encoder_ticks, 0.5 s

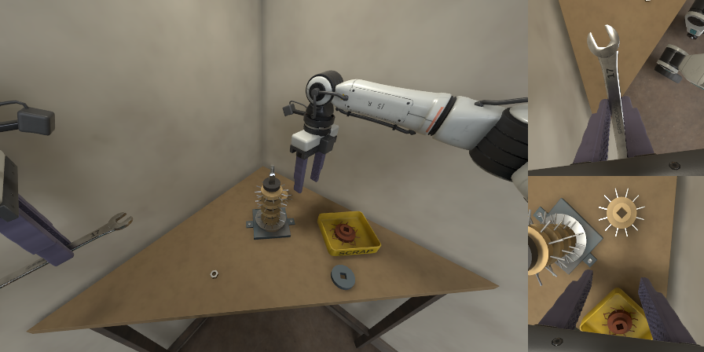R joints 96 31 -93 73 -84 92 9, 558 -194 134, -1 1 -100, 54 -84 -1, 65. L joints 138 64 -120 120 114 -93 -1, 359 290 221, 0 0 -100, -80 -60 0, 17. Torso joints 327. Base. Camera 155 -12 506, 76 -11 -64, -14 -99 0
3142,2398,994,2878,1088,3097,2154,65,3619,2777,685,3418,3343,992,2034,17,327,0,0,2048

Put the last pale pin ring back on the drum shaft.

3065,2143,977,2469,1057,3037,2063,65,3620,2777,686,3418,3344,991,2034,0,327,0,0,2048
